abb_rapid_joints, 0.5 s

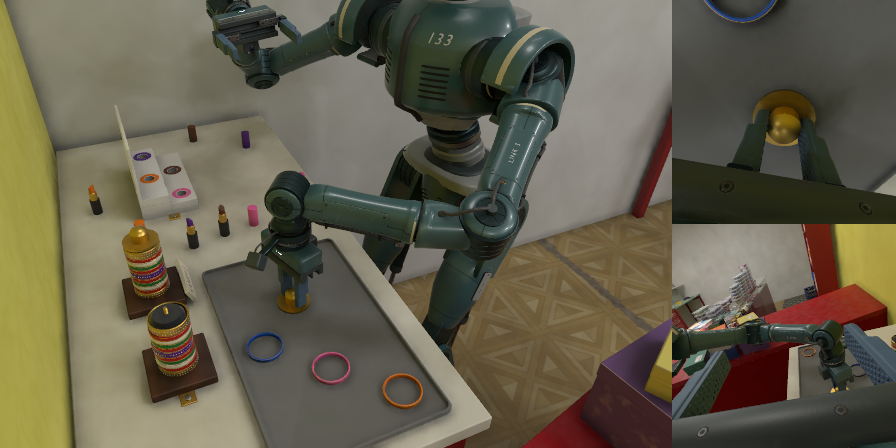R joints 43 47 -15 122 -62 56 -23, 398 -97 382, 15 99 -7, 99 -15 -8, 110. L joints 63 28 -68 84 -114 95 55, 512 139 25, 0 -1 -100, 8 -100 1, 29. Torso joints 417. Base. Camera 890 762 703, -49 -65 -59, -80 60 0
T_ROB_R: MoveAbsJ [43.3,47.4,-15.3,121.8,-62.1,56.4,-22.7], vmax, fine, tool0;
T_ROB_R: g_MoveTo 110.0;
T_ROB_L: MoveAbsJ [63.3,27.9,-67.8,83.7,-114.1,95.5,54.6], vmax, fine, tool0;
T_ROB_L: g_MoveTo 29.0;
Set_torso [416.7];
Set_base [0.0,0.0,0.0];

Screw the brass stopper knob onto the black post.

T_ROB_L: MoveAbsJ [68.5,29.1,-64.5,83.9,-110.3,101.6,58.6], vmax, fine, tool0;
T_ROB_L: g_MoveTo 23.3;
